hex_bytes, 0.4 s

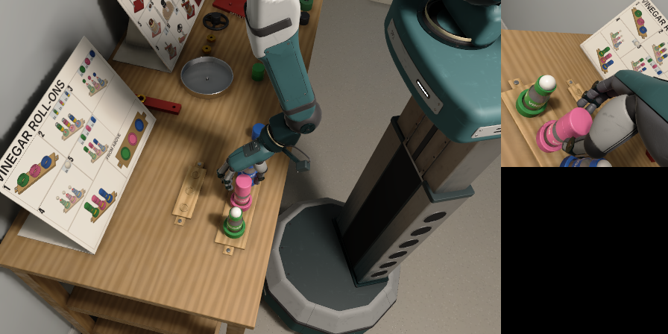R 53 876 526, 1 100 -3, -99 0 -16, 49, tips 15 14 124, 24 79 126, 6 78 125. Base. Camera 987, 7 84 54, 100 -8 0

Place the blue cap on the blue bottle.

7EC7F26FB7FE7FF80E76D800800800800800800801818801800800800
